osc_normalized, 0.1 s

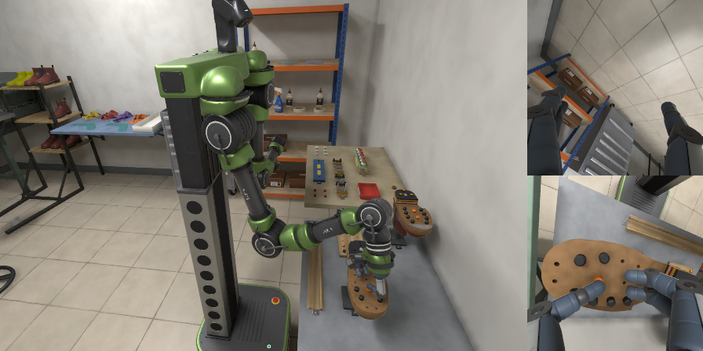R 486 -346 1027, -9 22 -97, -36 90 24, 24, tips 0 -21 129, 12 20 131, -12 20 130. L 83 564 885, -2 48 -88, -70 -63 -33, 126, tips 0 75 145, 12 -74 147, -12 -74 147. Base. Camera 306 -954 1703, -16 86 -48, 99 16 -3

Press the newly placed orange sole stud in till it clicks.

[0.005, -0.003, -0.036, 0.000, 0.000, 0.000, 0.62, 0.000, 0.000, 0.000, 0.000, 0.000, 0.000, 0.000, 0.000, 0.000, 0.000, 0.000, 0.000, 0.000, 0.000, 0.000, -1.00, 0.000, 0.000, 0.000, 0.000, 0.000, 0.000, 0.000, 0.000, 0.000, 0.000, 0.000, 0.000]
